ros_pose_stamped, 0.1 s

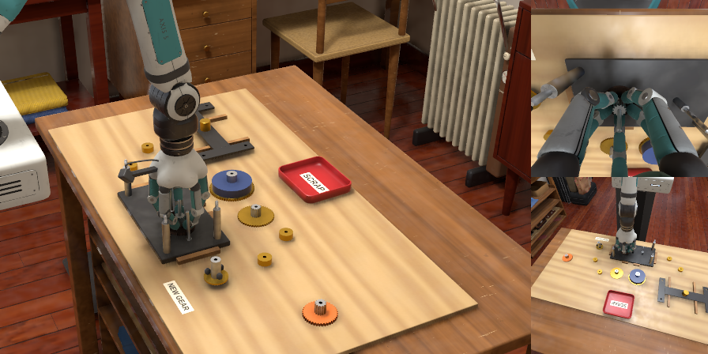R 426 37 805, 0 0 -100, 81 58 0, 21, tips 0 -18 147, 17 -6 147, 11 16 146, -11 15 147, -18 -6 147. Base. Camera -70 -1248 1748, 39 75 -53, 89 -46 1
pose: {position: {x: 0.4259, y: 0.0369, z: 0.8053}, orientation: {x: 0.457, y: 0.890, z: -0.002, w: 0.000}}
gripper: {position: 0.0211}
thumb: {thumb_x: 0.0000, thumb_y: -0.0180, thumb_z: 0.1466}
index: {index_x: 0.0174, index_y: -0.0056, index_z: 0.1469}
middle: {middle_x: 0.0113, middle_y: 0.0158, middle_z: 0.1465}
ring: {ring_x: -0.0106, ring_y: 0.0148, ring_z: 0.1471}
little: {little_x: -0.0181, little_y: -0.0060, little_z: 0.1467}
base: {forward: 0.0000, left: 0.0000, turn_left: 0.000}

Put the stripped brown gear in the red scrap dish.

pose: {position: {x: 0.4260, y: 0.0369, z: 0.8053}, orientation: {x: 0.457, y: 0.890, z: -0.002, w: 0.000}}
gripper: {position: 0.0114}
thumb: {thumb_x: 0.0000, thumb_y: -0.0130, thumb_z: 0.1467}
index: {index_x: 0.0124, index_y: -0.0036, index_z: 0.1470}
middle: {middle_x: 0.0083, middle_y: 0.0118, middle_z: 0.1465}
ring: {ring_x: -0.0071, ring_y: 0.0097, ring_z: 0.1471}
little: {little_x: -0.0131, little_y: -0.0040, little_z: 0.1467}
base: {forward: -0.0001, left: -0.0001, turn_left: 0.000}
